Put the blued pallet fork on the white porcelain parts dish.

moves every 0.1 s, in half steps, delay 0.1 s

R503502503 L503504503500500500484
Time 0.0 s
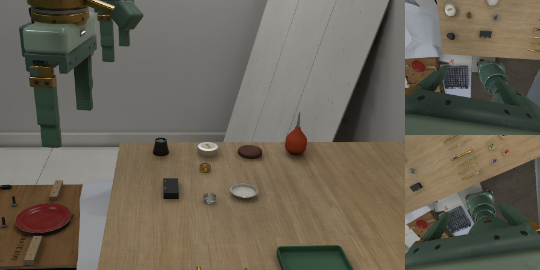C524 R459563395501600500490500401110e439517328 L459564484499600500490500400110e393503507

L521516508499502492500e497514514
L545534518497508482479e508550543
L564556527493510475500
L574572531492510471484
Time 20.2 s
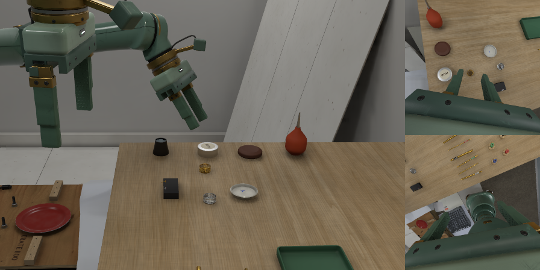C524 R459563394501600500490500401110e439517328 L501603493552583480465500406041e405573526

hold
hold
hold
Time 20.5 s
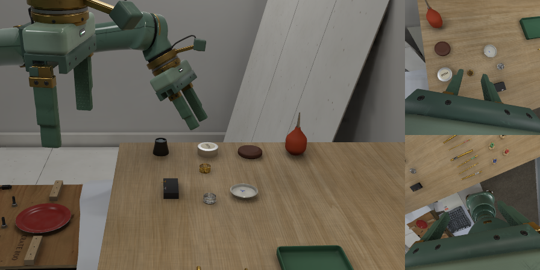C524 R459563394501600500490500401110e439517328 L501603493552583480465500406041e405573526

hold
hold
hold
hold
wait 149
done
